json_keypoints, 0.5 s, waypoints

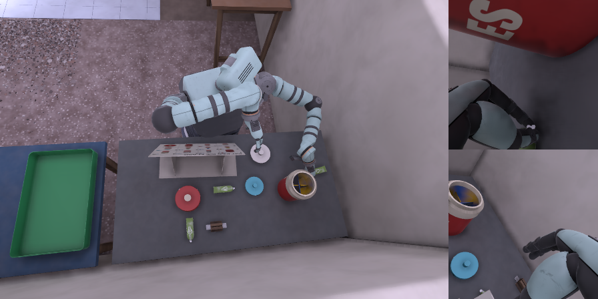R 405 -1 385, 0 0 -100, 100 0 0, 81, tips 13 -10 103, 18 89 104, 3 90 105. L 607 359 17, 4 42 -91, -100 10 0, 0, tips 13 -31 105, 13 -47 106, 6 -37 57. Base. Camera 629 -301 1172, -26 21 -94, 38 92 10
{"right": {"points": [404.9, -0.9, 504.7, 354.7, -1.5, 384.6, 455.3, -1.4, 384.7], "thumb": [12.6, -10.3, 103.3], "index": [17.8, 89.0, 104.3], "middle": [3.4, 89.6, 105.3]}, "left": {"points": [602.8, 308.3, 125.9, 597.2, 359.6, 17.1, 617.1, 357.7, 17.1], "thumb": [12.6, -31.2, 104.5], "index": [13.4, -46.5, 105.9], "middle": [5.6, -36.9, 57.2]}, "base": [0.0, 0.0, 0.000]}

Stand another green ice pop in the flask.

{"right": {"points": [405.1, -1.0, 504.6, 354.9, -1.5, 384.5, 455.5, -1.4, 384.7]}, "left": {"points": [603.9, 326.2, 177.0, 597.2, 361.7, 62.1, 617.3, 359.8, 62.1], "thumb": [14.0, -44.7, 100.0], "index": [15.6, -32.5, 100.6], "middle": [5.7, -37.0, 53.3]}, "base": [0.0, -0.1, 0.000]}
